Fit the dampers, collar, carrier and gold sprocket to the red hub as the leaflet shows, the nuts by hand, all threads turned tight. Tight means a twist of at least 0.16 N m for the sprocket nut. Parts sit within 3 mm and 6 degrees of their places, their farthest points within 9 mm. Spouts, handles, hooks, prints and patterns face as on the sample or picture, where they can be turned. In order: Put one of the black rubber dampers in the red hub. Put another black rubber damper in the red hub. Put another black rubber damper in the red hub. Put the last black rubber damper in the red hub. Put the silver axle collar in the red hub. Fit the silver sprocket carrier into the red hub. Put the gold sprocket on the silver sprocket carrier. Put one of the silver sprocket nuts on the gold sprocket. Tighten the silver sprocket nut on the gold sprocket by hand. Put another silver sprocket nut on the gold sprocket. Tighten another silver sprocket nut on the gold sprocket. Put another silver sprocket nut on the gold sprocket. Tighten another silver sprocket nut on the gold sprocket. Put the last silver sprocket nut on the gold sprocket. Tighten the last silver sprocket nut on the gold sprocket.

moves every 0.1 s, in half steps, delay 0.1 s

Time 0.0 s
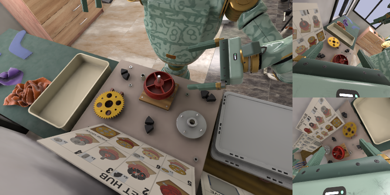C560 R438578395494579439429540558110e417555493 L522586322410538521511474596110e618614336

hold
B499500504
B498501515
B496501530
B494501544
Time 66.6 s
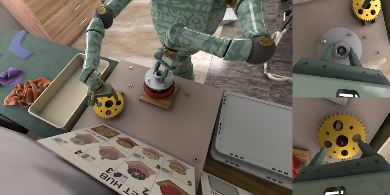C560 R429672345500600501400500493099e439598414 L500649361464589473440500580046e585598346

L502508502
L502508502
L502506502
L500506502
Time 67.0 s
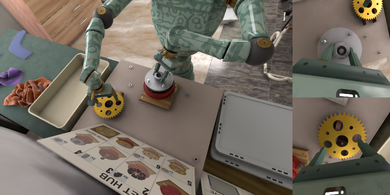C560 R429672345500600501400500493099e439598414 L500651361464589473440500580046e585599346

L500508500
L502514500
L502518500
L502520502
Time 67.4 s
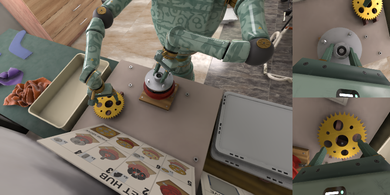C560 R429671345500600501400500493099e440598414 L500652361463588472440500580046e585600346

L502522502
L502526500
L502528500
L502530500
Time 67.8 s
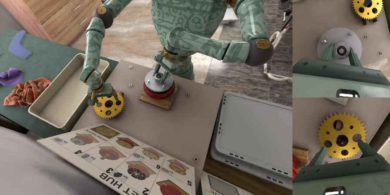C560 R429671345500600501400500493099e440598414 L500653361462588472440500580046e585601346

L500528500
L500528500
L502526500
hold
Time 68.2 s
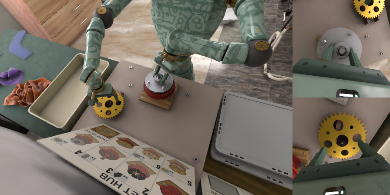C560 R429671345500600501400500493099e440598414 L500655361463588472440500580046e585602346

hold
hold
L500528500
L500532500
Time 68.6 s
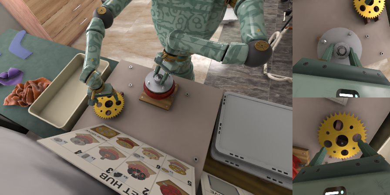C560 R429671345500600501400500493099e440598414 L500656361463589472440500580047e585602346

L500536500
L500538498
L503536494
L505536493
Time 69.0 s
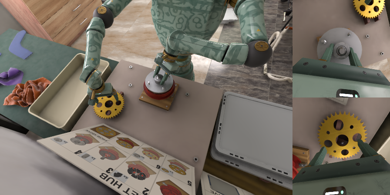C560 R429671345500600500400500493099e440598414 L500656361462588472440500580046e586603347

L507536495501498496500
L508536500
L506536503
L503536507
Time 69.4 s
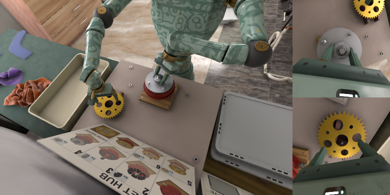C560 R429671345500600501400500493099e439598414 L500656361462588472440500580046e586603347

L499536506
L495536505
L492536500
L493536496
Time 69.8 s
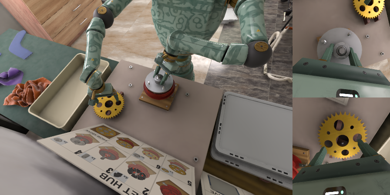C560 R429671345499600501400499493099e440598413 L500656361462588471440500580046e585603347

L495536493
L498536489
L499536494
L501536496
